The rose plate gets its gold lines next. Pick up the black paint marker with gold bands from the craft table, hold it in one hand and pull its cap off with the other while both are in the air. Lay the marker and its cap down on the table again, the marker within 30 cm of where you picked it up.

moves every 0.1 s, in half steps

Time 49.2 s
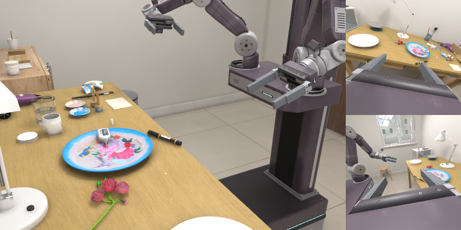C523 R497553590532518407407489466110e534523641 L561580470413538468464495593110e624503530

R502498501 L502498501500500500460
L492500502498502499460
L477504506499508497460
L448508516498518492460
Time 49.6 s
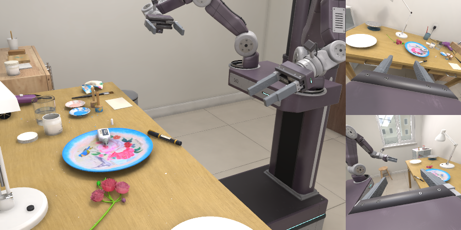C523 R497553590532518407407489466110e534523641 L557580471413539471467496594056e623504530

L421512524497528483472
L402518531496538478500
R500500500 L398520533494544477500
L401524532493546474500
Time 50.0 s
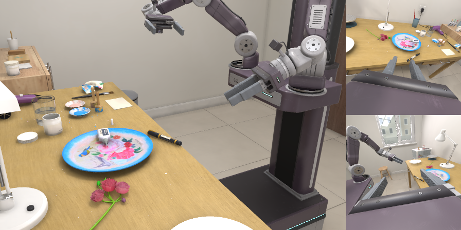C523 R496553590532518407407489466110e534523641 L537584477415553494495503600042e616506525

L404526532493548474500
L406530533493550474500
L411534532493550474500
L415540530495546475500
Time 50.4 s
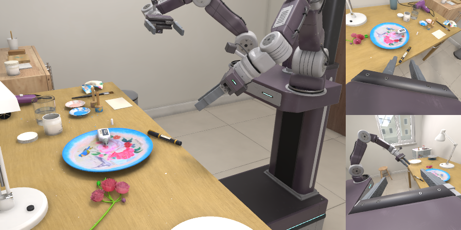C523 R496553590532518407407489466110e534523641 L517591484430569520532505595042e602513516

L418544529494544477500
L424554526495542479500
L431564524495538482500
L446570519496528485500
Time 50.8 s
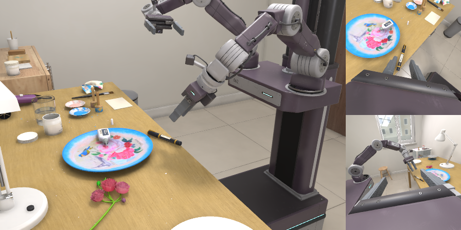C523 R496554590532518407407489466110e535523641 L501604489450579535558501581042e583531507

L461570515497516491500
L477558509
L491540506
L499520502
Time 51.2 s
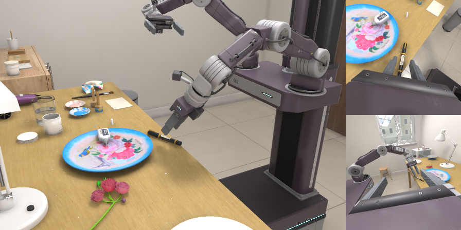C523 R496553590532518407407489466110e535523641 L496615491454581537562500579042e575543505

hold
hold
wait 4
L503496499
hold
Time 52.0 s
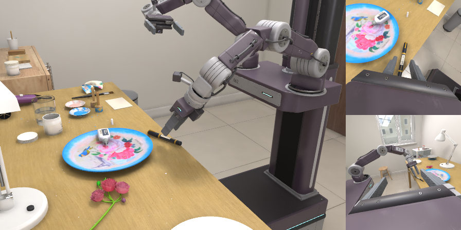C523 R496553590532518407407489466110e535523641 L496615491453581536562500579042e575543505

hold
hold
L502502501500502500500
L502506501
L502510501
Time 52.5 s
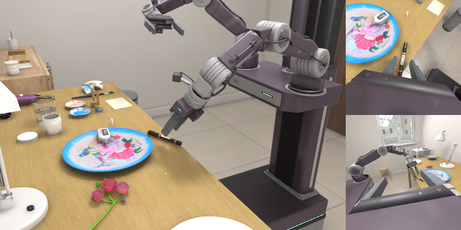C523 R496553590532518407407489466110e535523641 L496616491454581537562500578042e575543505

L502510501
L502508501
L500508500
L500510500
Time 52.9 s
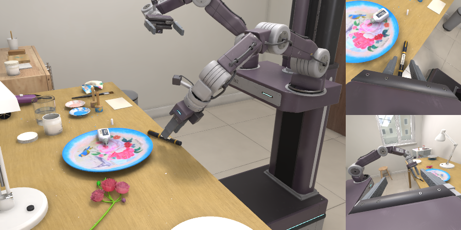C523 R496553590532518407407489466110e535523641 L496618491454581537562500578042e575545505

L500510500
L500508500
L500508500
L500510500
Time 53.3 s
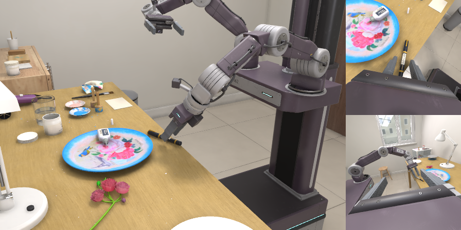C523 R496553590532518407407489466110e535523641 L496620491454581537562500578042e574546505

L502510501
L502508501
L502508501
L502508501
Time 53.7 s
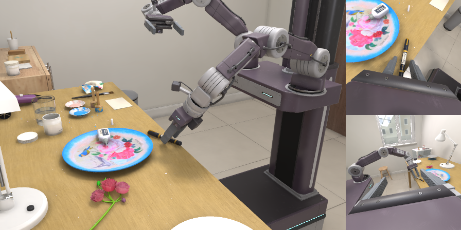C523 R496553590532518407407489466110e535523641 L496623491454581537562500578042e574547504

L502506501
L502506501
L503506499
L502498501
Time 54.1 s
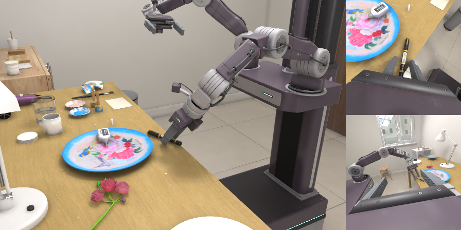C523 R497553590532518407407489466110e534523641 L496623491454581537562500578042e574548504

hold
hold
hold
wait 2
L503496499500500500482
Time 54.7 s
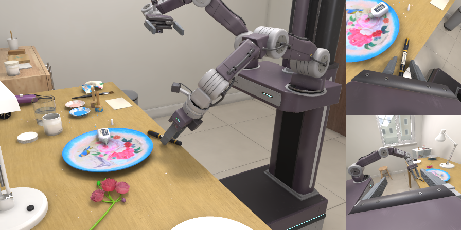C523 R496553590532518407407489466110e535523641 L495623491454581537562500578042e574547504

L503496499500500500460
L501496498500500500460
L502498501500500500460
L502498501500500500486
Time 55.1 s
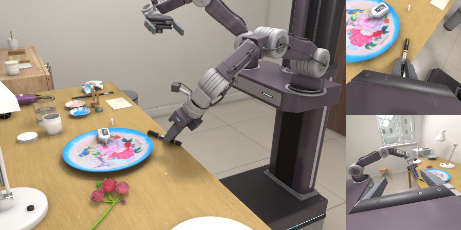C523 R496553590532518407407489466110e535523641 L495623491454581537562500578013e574547504

hold
hold
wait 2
R497506486503500502460 L502488501
R490516469507502507460 L502474501499502502500
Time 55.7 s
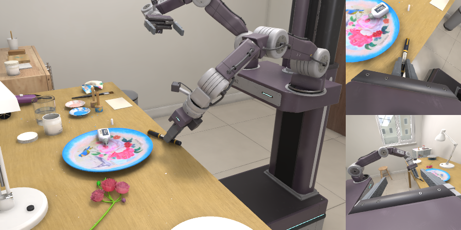C523 R496554589532518407407489466110e534523641 L495623491454581537562500578013e574547504

R479530445513502513460 L501454503497506505500
R471542425520504521460 L497436508494512508500
R465552412527504525470 L490428515490520515500
R463556408530506530500 L484426523485526519500
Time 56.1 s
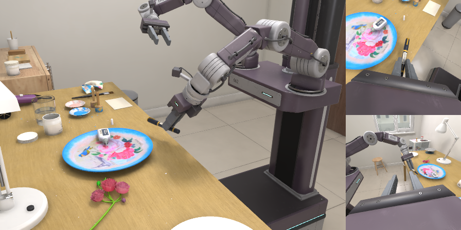C523 R491561576528532410408483465040e533523633 L495613492453580537567505574013e575541506

R462556409532506531500 L478434533484530520500
R463556412531506533500 L470446545484530520500
R461558411531508533500 L463462552484530520500
R461558411531508533500 L459476557484528520500
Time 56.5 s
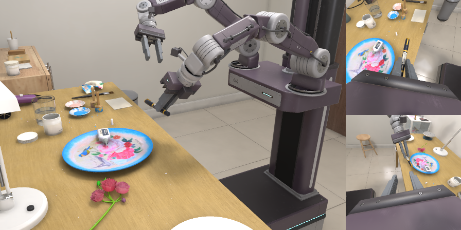C523 R482575555514559420412470463040e534523621 L488599501449577538580526554013e574537511

R463558412530506530500 L461490554489522517500
R466558414525506527500 L469496546492516512500
R474554424518504519500 L479500532496508507500
R482546437509504511500 L489500519
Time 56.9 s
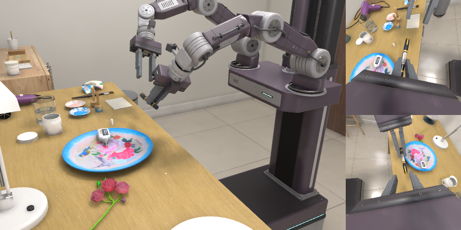C523 R475588537500574433417462458040e533529608 L481598511447575539583537541013e572537516

R490532457 L496500509
R497520476501502503500
R501510491
R501502498
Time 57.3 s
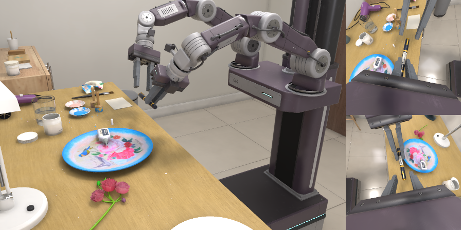C523 R473593530498575434418461459040e531533604 L480599512447575539583537542013e571537516

hold
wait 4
R503498502 L502498504
hold
hold
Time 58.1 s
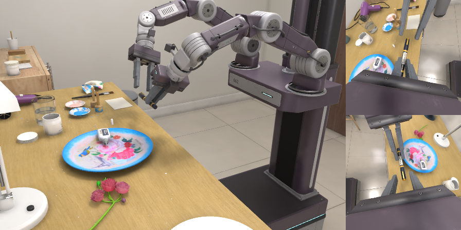C523 R473593530497575434418461459040e531533604 L480599512447575539583537542013e571537516

hold
R501506496
R501516488
R501524481498502499500
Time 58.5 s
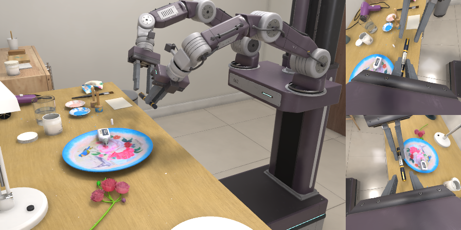C523 R473596529497575434417461459040e531534603 L480599512447575539583537542013e571537516

R501526477497502501486
R502522482
R501512491
R501504498
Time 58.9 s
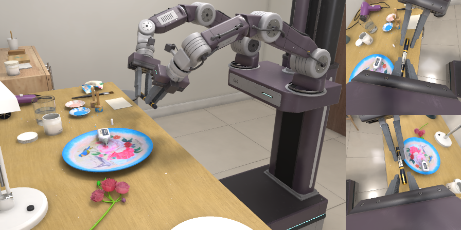C523 R473600525497574433417461460026e530537601 L480599512447575539583537542013e571537516

hold
hold
R502498501500500500474
hold
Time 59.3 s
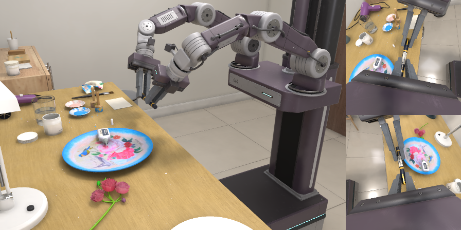C523 R473600525497574433417461460015e530537601 L480599512447575539583537542013e571537516

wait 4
L503498499
R501498506 L504498498
R500498507 L506498494
R498498511 L506498492
R495498511 L507498490
R494498513 L508498488
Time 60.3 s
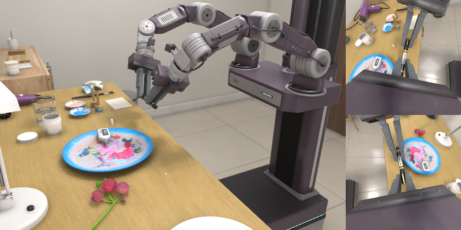C523 R473600525497574433417461460015e530537601 L480599512447575540583537541013e571537516

hold
hold
R493498517 L508498484
R491498520 L510498482
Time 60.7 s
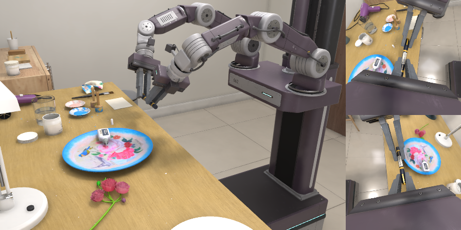C523 R473600525498574433417461460015e530537601 L480599512447574541583537541013e571538516

R490498522 L512498479
R488496525 L511498476
L512496475
R485496526 L513496473
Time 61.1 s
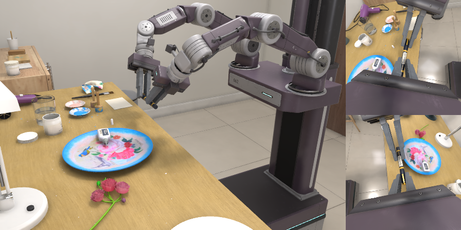C523 R473600526499573432417461459015e529538602 L480599512447573542583537541013e571538515

hold
L512498472
hold
R487496527
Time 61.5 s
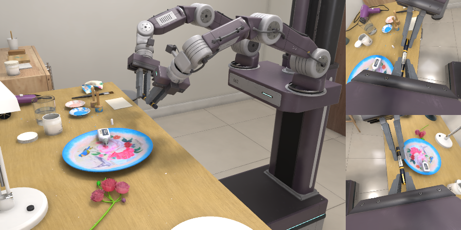C523 R473600526499573432417461459015e529538602 L480599512447573543583537541013e571538515

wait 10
R487496527
L512496472
hold
hold
R484496528 L512498472
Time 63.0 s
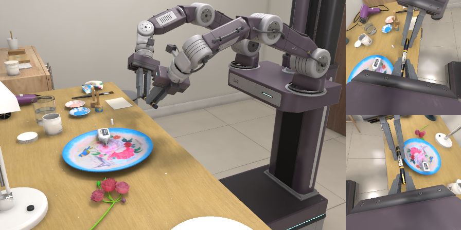C523 R473600526499573432417461460015e529538602 L481599512447573543584537541013e571539515

hold
hold
hold
L515496471
hold
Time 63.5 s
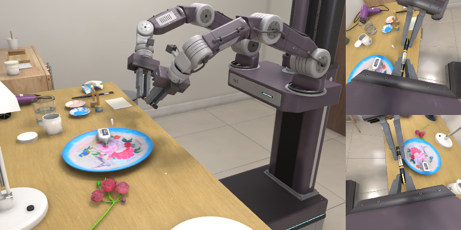C523 R473600526499573432417461459015e529538602 L481599512447573543583537541013e571538515

hold
hold
hold
hold
hold
R485496529 L513498470
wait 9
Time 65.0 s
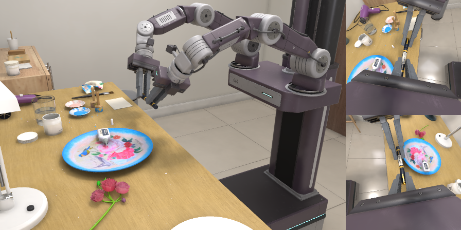C523 R473600526499573432417461460015e529538602 L481599512447573543584537541013e571539515

L513496470
hold
hold
hold
R485496529
hold
hold
L513498470
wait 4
L513496470
hold
R484496528
hold
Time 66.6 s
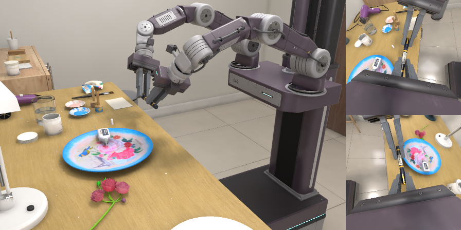C523 R473600526499573432417461460015e529538602 L481598511447573543583537541013e571539515

hold
R485496529
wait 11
L513498470
hold
R485496529
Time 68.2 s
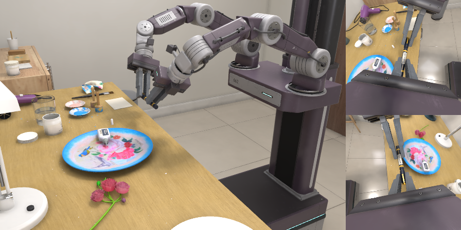C523 R473600526499573432417461460015e529538602 L481598511447573543584537541013e571539515

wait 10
L514496468
R485496529
hold
L513498470
hold
hold
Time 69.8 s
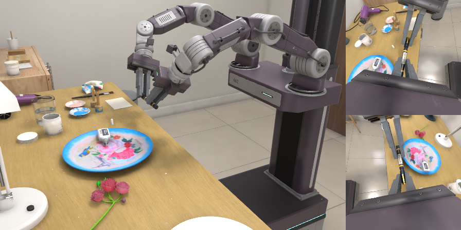C523 R473600527499573431417461460015e529538602 L481598511447573543584537541013e571539514

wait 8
R485496529
L514496468
hold
R483496529
hold
hold
hold
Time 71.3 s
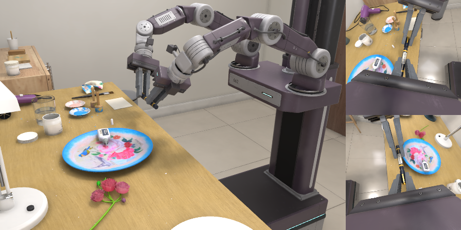C523 R473600527499573431417461459015e529538602 L481598511447573543583537541013e571539514

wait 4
R484496530
hold
hold
L514498468
hold
hold
hold
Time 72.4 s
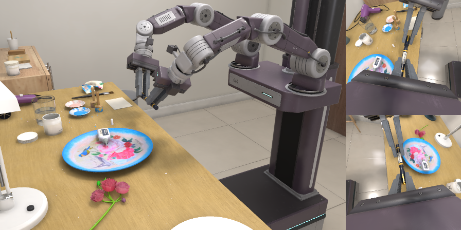C523 R471600529498574433417461460015e529538603 L482599508447574541583537542013e572538514

hold
hold
hold
hold
L503498502
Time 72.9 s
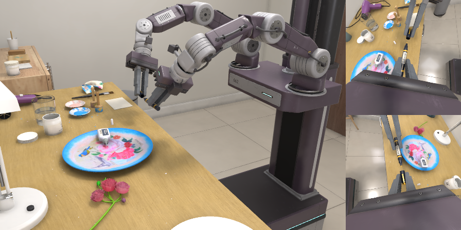C523 R470600530497574433417461460015e529537604 L482598507447575539583537542013e572538514

hold
hold
hold
R498498511 L507498486500498500500
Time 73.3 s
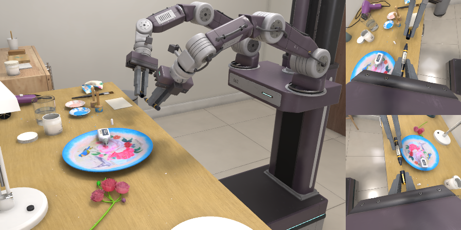C523 R470600530497574433417461460015e529537604 L483598507447575539583537542013e573537514

R491500520501502498500 L515498464501494498500
R480502530501514491500 L525500435507476497500
R470504533503526485500 L529502411513456495500
R465510530503534481500 L532502396518440491500
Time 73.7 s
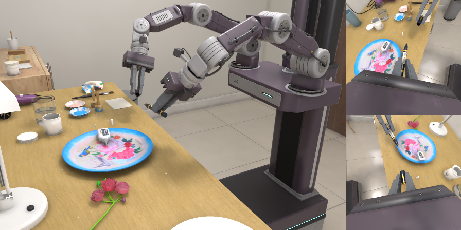C523 R465601537495576435410468470015e527538606 L487599491441574532572531562013e576537509

R465516520502538479500 L532506391519432489500
R470526509502538479500 L531512393519430489500
R476532503505538479500 L530518395519428489500
R481536499505538479500 L530524395521428487500
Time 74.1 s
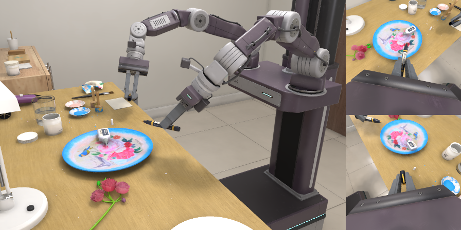C523 R460606538490578438402482493015e524543605 L493601471436576514539516591013e581535505

R485538497503538478500 L532530396518432488500
R489540498502536479500 L530538402517438490500
R494542498502532482500 L526546414513448492500
R497542501503522488500 L522552431508468496500
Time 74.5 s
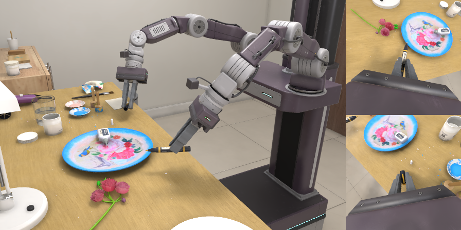C523 R457616537487581443402498521015e523549603 L500611448440580496493501600013e582542499

R497538501502514494500 L516554451502486497500
R500532500 L508550470
R502524501 L506542484
R502516504 L503530495499500502500
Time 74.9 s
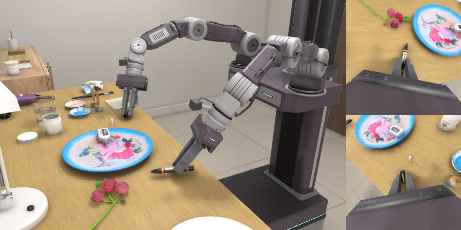C523 R456623537486582445403500525015e522552602 L501621442441581494490500600013e581552494

R501508503500500500500 L502518501
hold
R502500501
hold
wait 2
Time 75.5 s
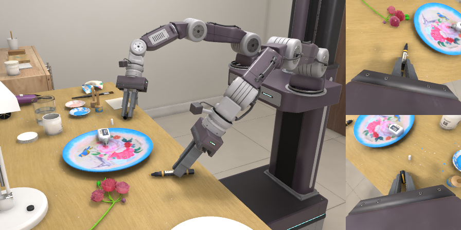C523 R456623537486582445403500525015e522553602 L501623442441580494490500600013e581553494

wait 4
R503498502500500500519 L502500504500500500521
hold
hold
hold
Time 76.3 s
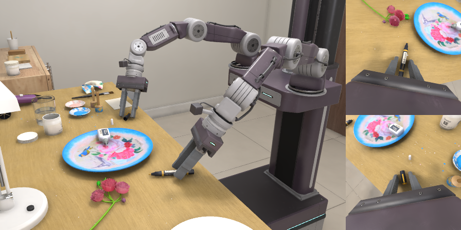C523 R456623537486582445403500525034e522553602 L501623442441580494490500600034e581553494

hold
hold
R501490503500500500506 L502488501500500500506
R502476504 L503474502
